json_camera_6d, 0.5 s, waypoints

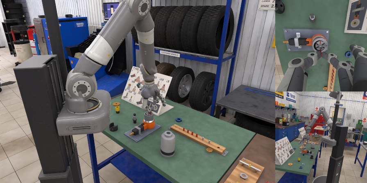R 83 108 1241, 8 85 51, 73 -40 56, 0, tips 0 -11 176, 30 95 176, 0 10 177, -30 95 176. Base. Camera 752, -2 -91 -40
{"arm": {"position": [0.083, 0.108, 1.241], "rotation": [-0.681, -0.329, 0.654, 0.728, -0.402, 0.555], "gripper": 0.000, "thumb": [0.000, -0.011, 0.176], "index": [0.030, 0.095, 0.176], "middle": [0.000, 0.010, 0.177], "ring": [-0.030, 0.095, 0.176]}, "base": [0.000, 0.000, 0.000]}

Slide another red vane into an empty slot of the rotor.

{"arm": {"position": [0.083, 0.117, 1.245], "rotation": [-0.681, -0.329, 0.654, 0.727, -0.403, 0.555], "gripper": 0.000, "thumb": [0.000, -0.001, 0.171], "index": [0.030, 0.095, 0.176], "middle": [0.000, -0.005, 0.171], "ring": [-0.030, 0.094, 0.176]}, "base": [0.000, 0.000, 0.000]}
